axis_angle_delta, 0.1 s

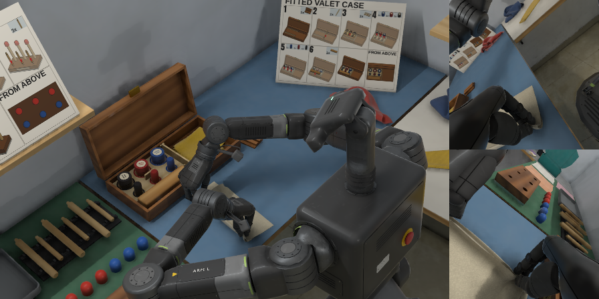R 526 49 24, 0 0 -100, 0 100 0, 0, tips 15 36 125, 24 47 125, 7 48 126, -10 43 56, -22 42 51. L 345 55 24, 0 0 -100, 0 100 0, 0, tips 14 -39 125, 26 -47 125, 6 -50 126, -10 -43 56, -22 -42 51. Base. Camera -484 926 1496, 51 -51 -69, -73 -68 -5

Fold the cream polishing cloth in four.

right position: -0.1 -0.1 0.2; gripper: 0.0; thumb: 0.4 3.2 -1.5; index: -0.5 -1.3 -0.6; middle: -0.3 -1.5 -0.9; ring: 0.0 0.0 0.0; little: 0.0 0.0 0.0
left position: -0.1 -0.1 0.1; rotation: 0.98 0.18 -0.12 0.1; gripper: 0.1; thumb: 0.4 -3.2 -1.5; index: -0.8 1.2 -0.6; middle: -0.2 1.6 -1.0; ring: -0.1 0.0 0.0; little: 0.0 0.0 0.0
base: 0.0 0.0 0.0
